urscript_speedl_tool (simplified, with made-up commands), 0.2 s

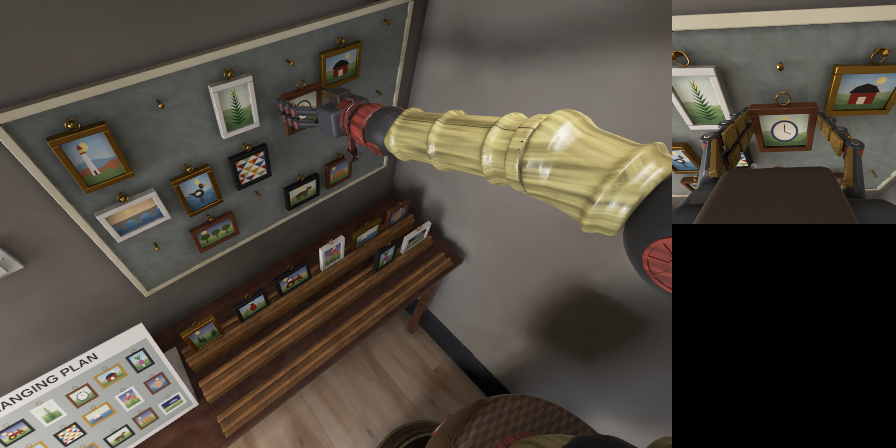R -67 424 696, -58 27 77, 80 0 60, 99. Base. Camera 1037, 1 78 63, 100 -1 0

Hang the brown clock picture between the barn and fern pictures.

speedl(in_tool([0.004, 0.000, 0.000, 0.00, 0.00, 0.00]), a=5)
rq_move(85)
set_base([0.000, 0.000, 0.00])
